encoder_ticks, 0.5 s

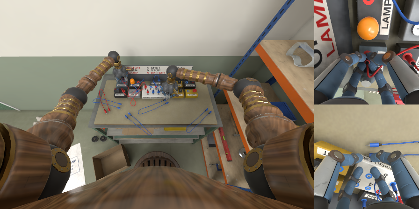R joints 35 66 -103 91 65 -79 -7, 668 -100 99, 1 0 -100, 35 94 0, 34, tips 0 -26 178, 26 0 179, 0 27 178, -26 0 179. L joints 34 57 -72 58 51 -80 65, 850 317 95, 10 0 -99, -70 -71 -7, 7, tips 0 14 180, 12 -3 180, -1 -13 181, -15 2 179. Torso joints 571. Base. Head 0 60. Camera 107 1 918, 50 0 -87, 0 -100 0
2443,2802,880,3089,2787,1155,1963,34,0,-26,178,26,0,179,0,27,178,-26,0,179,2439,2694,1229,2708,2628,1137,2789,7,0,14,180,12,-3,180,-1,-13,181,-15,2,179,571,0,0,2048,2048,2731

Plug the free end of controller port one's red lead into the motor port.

2441,2802,880,3086,2788,1155,1961,34,0,-26,178,26,0,178,0,26,178,-26,-1,178,2429,2693,1232,2686,2627,1149,2779,0,0,-11,164,-21,0,156,0,25,154,18,0,156,571,0,0,2048,2049,2731
